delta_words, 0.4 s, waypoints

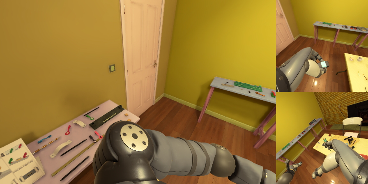R 511 221 -317, 22 50 83, 95 9 -31, 96, tips 15 -12 123, 21 106 124, 4 106 125, -13 107 122, -28 104 102. L 630 464 56, 63 77 -13, -19 -1 -98, 9, tips 15 -31 124, 15 -64 125, 7 -45 63, -10 -43 56, -22 -42 50. Base. Head 77 32. Camera 807, 0 52 85, 100 0 0

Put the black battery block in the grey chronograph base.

R left 2 near 1 tipaway 0 L up 1 cw 1 close 9t501489497i501510497m500501500r500500500l501501501 B399500500
